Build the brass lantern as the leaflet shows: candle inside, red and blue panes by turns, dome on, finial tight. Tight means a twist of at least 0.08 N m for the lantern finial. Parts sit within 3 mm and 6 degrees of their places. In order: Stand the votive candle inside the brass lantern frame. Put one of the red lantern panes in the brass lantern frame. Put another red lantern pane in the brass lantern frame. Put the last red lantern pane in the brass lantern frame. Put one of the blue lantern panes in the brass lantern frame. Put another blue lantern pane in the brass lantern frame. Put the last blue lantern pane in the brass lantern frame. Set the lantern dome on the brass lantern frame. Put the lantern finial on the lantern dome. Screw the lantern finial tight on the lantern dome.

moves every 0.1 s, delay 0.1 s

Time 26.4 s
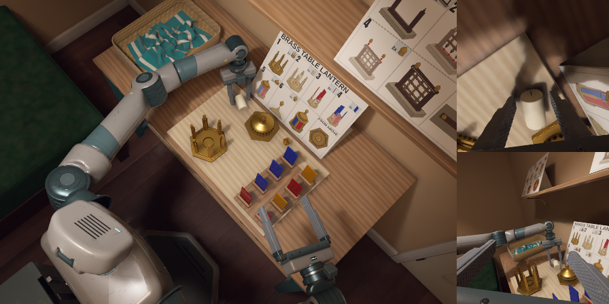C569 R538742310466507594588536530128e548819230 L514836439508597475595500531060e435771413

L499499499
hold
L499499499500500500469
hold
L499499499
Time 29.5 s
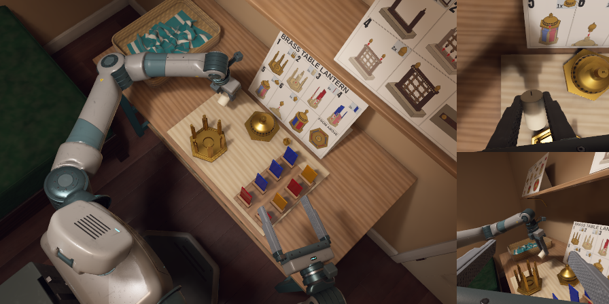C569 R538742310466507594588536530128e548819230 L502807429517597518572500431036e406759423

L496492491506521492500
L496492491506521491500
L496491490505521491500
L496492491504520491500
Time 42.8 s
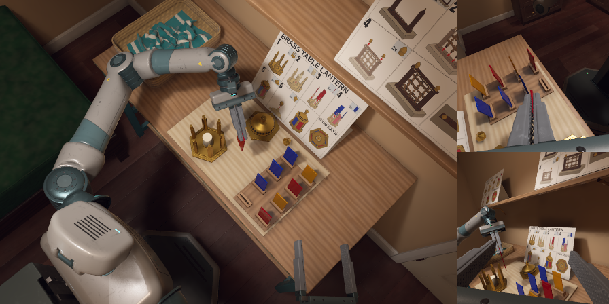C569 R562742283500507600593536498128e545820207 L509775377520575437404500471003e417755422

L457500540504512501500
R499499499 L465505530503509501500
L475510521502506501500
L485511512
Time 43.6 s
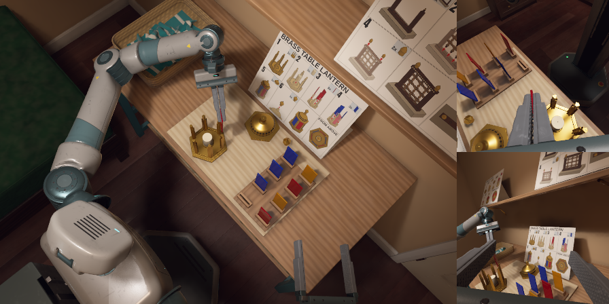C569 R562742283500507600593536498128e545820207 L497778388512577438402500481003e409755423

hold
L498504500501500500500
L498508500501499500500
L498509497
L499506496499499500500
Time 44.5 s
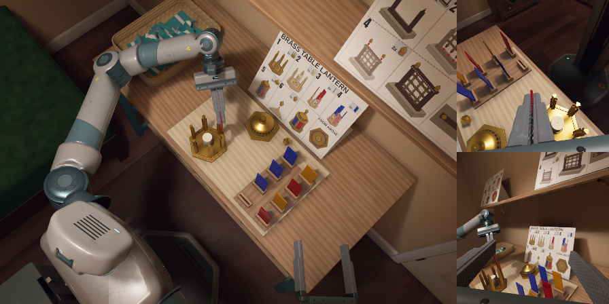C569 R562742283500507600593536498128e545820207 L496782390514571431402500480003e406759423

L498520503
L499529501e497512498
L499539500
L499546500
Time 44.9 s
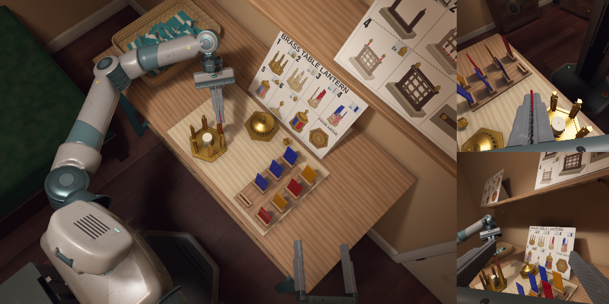C569 R562742283500507600593536498128e545820207 L496790391514568428402500480003e405764422

L499545500
L499541500
L499531499
L499523499
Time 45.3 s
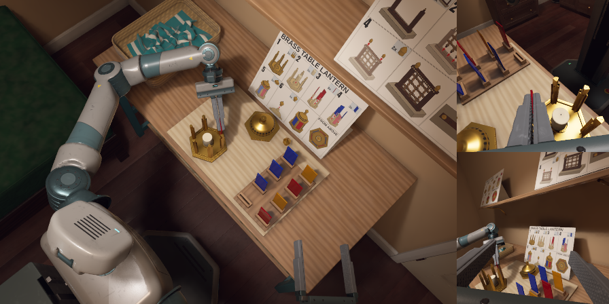C569 R562742283500507600593536498128e545820207 L496805391514568428402500480003e404771421

L499512499
hold
hold
L499501499500500500523
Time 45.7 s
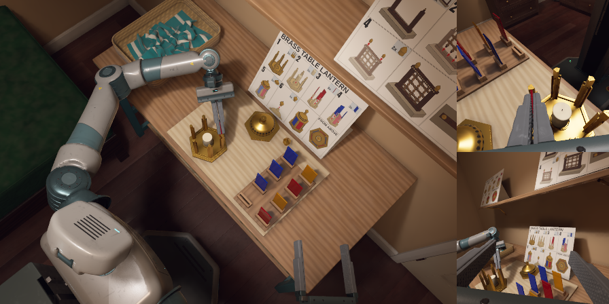C569 R562742283500507600593536498128e545820207 L496809391514568428402500480003e404772420

hold
hold
hold
L499497500
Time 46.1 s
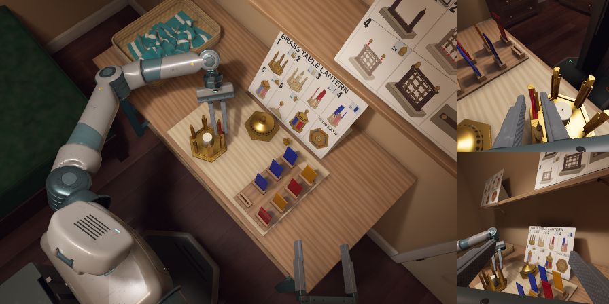C569 R562742283500507600593536498128e545820207 L496810391514568428402500480026e404772420

L499490500
L500482498
L501475489500499500500
L502474477500497499500
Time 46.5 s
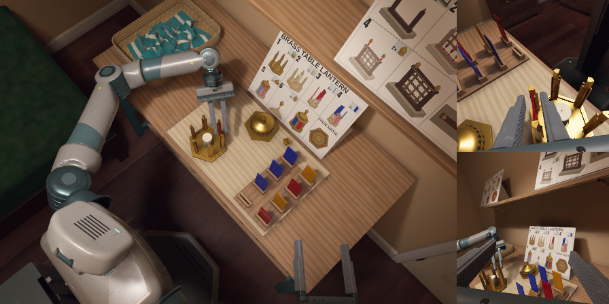C569 R562742283500507600593536498128e545820207 L496806391514568428402500480026e404771421

L503480460500494500500
L505486447500492500500
L507491438499490500500
L510492435499488499500e496503499
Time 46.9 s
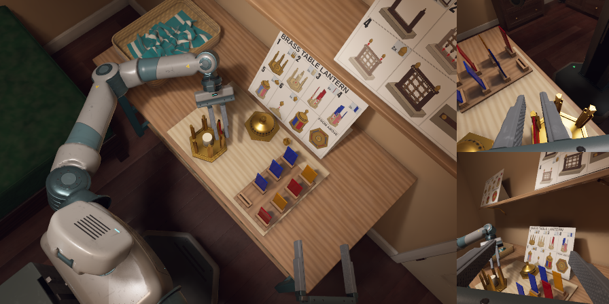C569 R562742283500507600593536498128e545820207 L498800374520569430404500472026e401771421

L515494435499487499500
L520494436499487499500
L527495438499486499500
L532495440499486499500
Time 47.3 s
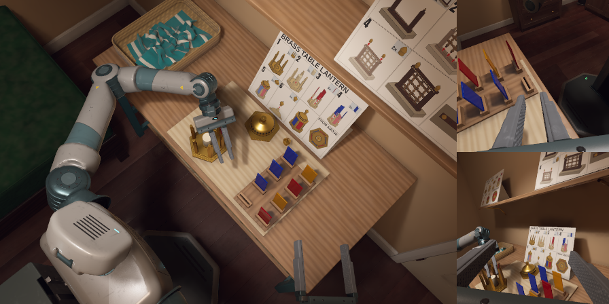C569 R562742283500507600593536498128e545820207 L503798355530568433409500459026e404772420

L537496442498486499500
L540496445498486499500
L542498448499487499500
L543498451499488499500e555502484
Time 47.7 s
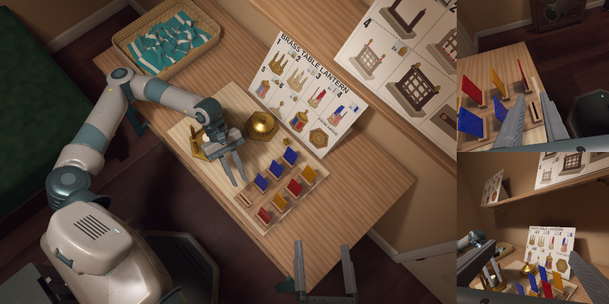C569 R562742283500507600593536497128e545820207 L516797335540568438417500445026e419773417

L540498456500489499500
L536498462500491499500
L529499470500493499500
L522499478500495499500
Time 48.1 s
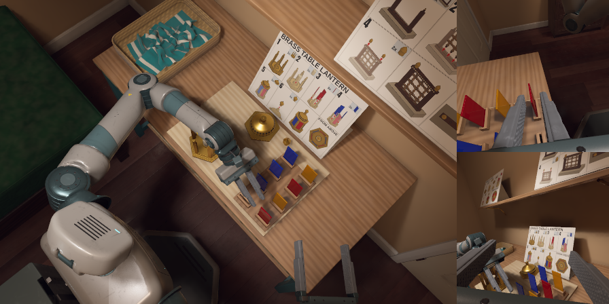C569 R562742283500507600593536498128e545820207 L531797319548567444424500435026e436774411

L513499487
L505499495500498499500
hold
hold
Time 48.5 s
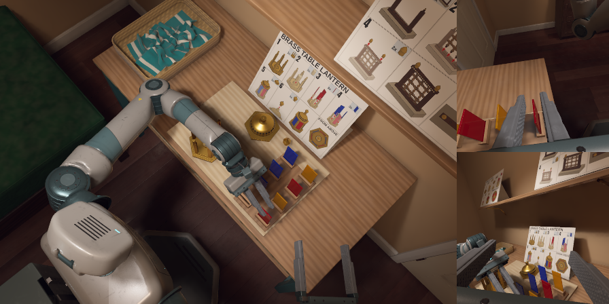C569 R562742283500507600593536498128e545820207 L534797316550567445426500433026e440775409

hold
L501507498
L502516496
L503526494
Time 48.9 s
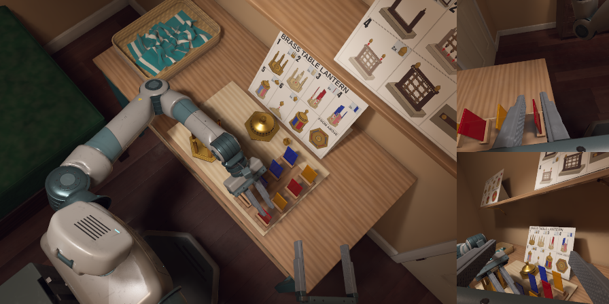C569 R562742283500507600593536498128e545820207 L535798316551567445426500432026e441776408

L502529494
L501527496
L500523498
L499514500
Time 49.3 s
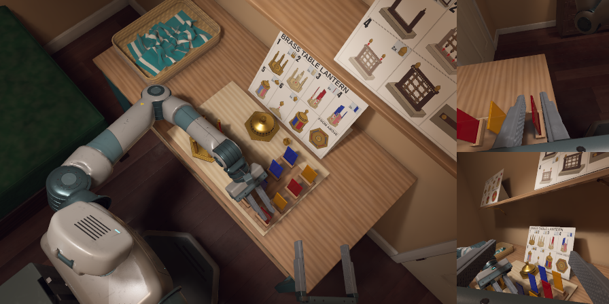C569 R562742283500507600593536498128e545820207 L536808314550567445426500432026e440783406

hold
hold
L499499500
hold
L499499500500500500474
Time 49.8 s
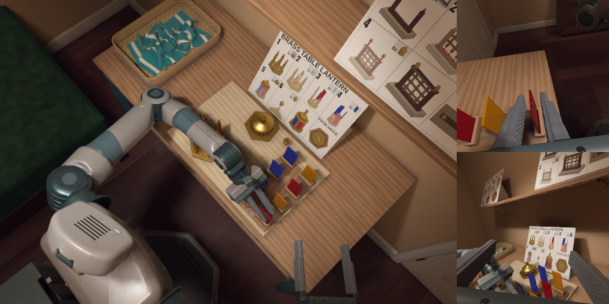C569 R562742283500507600593536498128e545820207 L536811314551567445426500432026e439784406

hold
hold
hold
L499497500
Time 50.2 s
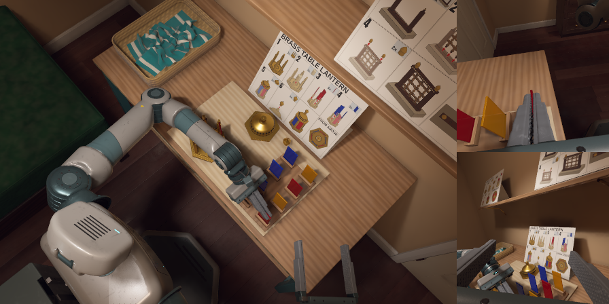C569 R562742283500507600593536498128e545820207 L536811314550567445426500433003e439784405

L499490500
L498481501500499500500
L494472507
L487468514501497500500
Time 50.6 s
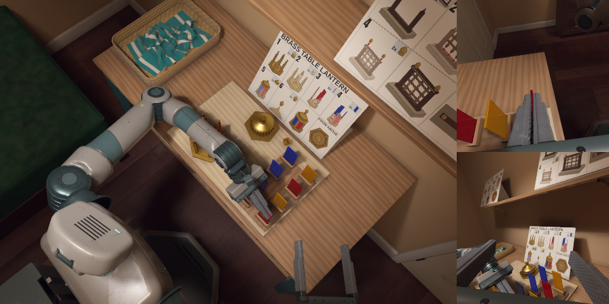C569 R562742283500507600593536498128e545820207 L535806314550567445427499432003e440781406

L476470528501495500500e475476521
L466473539502492501500
L460477547502490502500
L457478550502489503500
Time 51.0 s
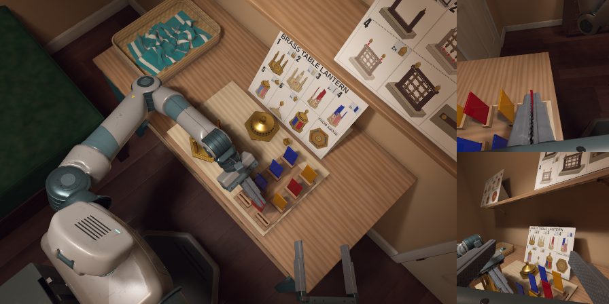C569 R562742283500507600593536498128e545820207 L524795328555569452434501425003e429773414

L457478550502488503500
L457478551502488503500
L457479551502487504500
L457478552502487504500e440473513
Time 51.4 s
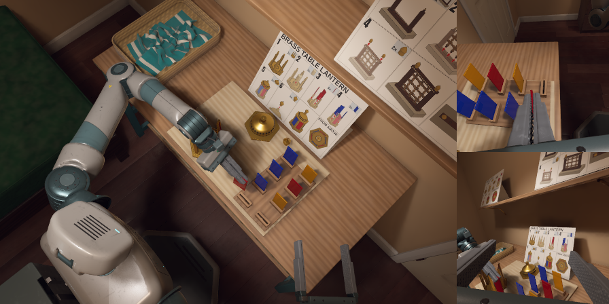C569 R562742283500507600593536498128e545820207 L510788346559572462446500416003e409765421

L457478551502487504500e439472510
L457478551502487503500e436472506
L457479550501488503500
L459479548501489503500
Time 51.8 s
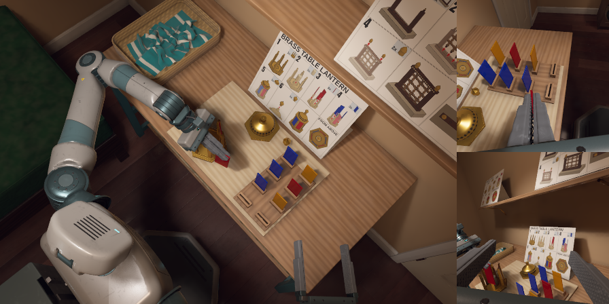C569 R562742283500507600593536498128e545820207 L497782362561574472458500409003e387756424

L463481543501491503500
L469484536501492503500
L477494526
L485503517501497501500
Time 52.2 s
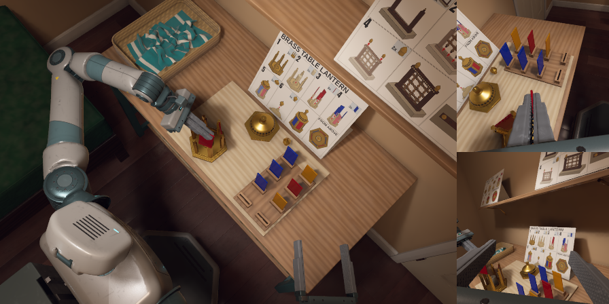C569 R562742283500507600593536498128e545820207 L486776375561576478467500406003e371751422

L492506509
L496503503500499500500
hold
L499499499
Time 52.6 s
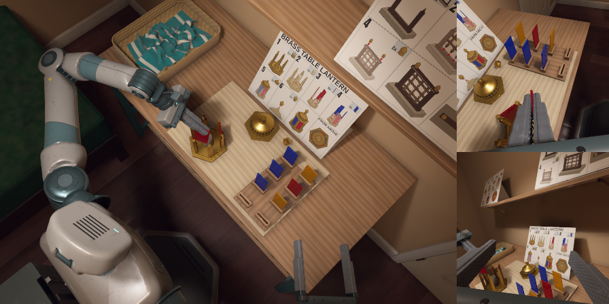C569 R562742283500507600593536498128e545820207 L484778378561576479468500405003e367751421

hold
hold
hold
L500499499
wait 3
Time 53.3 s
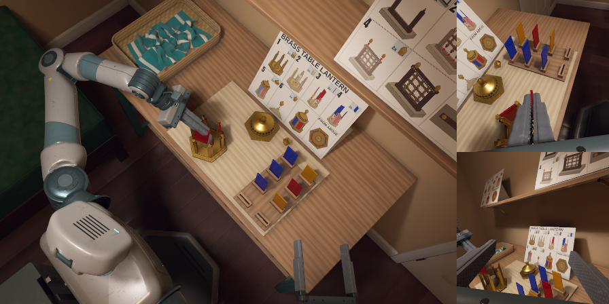C569 R562742283500507600593536498128e545820207 L484778377561576479468500405003e367751421

L499504499
L500508498
L502509498
L503506498500500499500
L498504499498500494500
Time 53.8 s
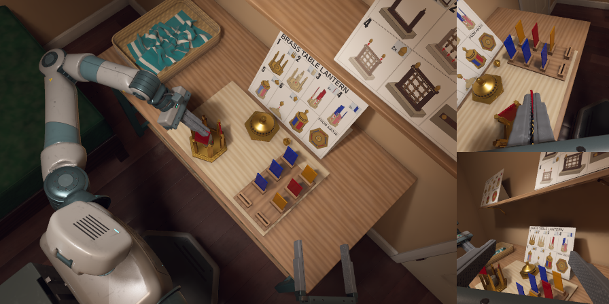C569 R562742283500507600593536498128e545820207 L485781377561576479468500405003e368752421

L492504501497500489500
L490506502496500487500
L492509501497500490500
L496519500
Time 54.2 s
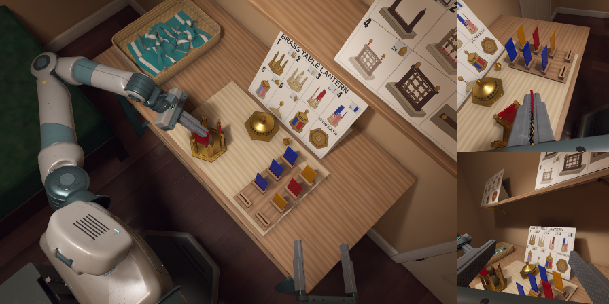C569 R561742283500507600593536498128e545820207 L482783378570568477468500405003e355754417

L499529500
L500540500
L499546499
L499546498e496512497
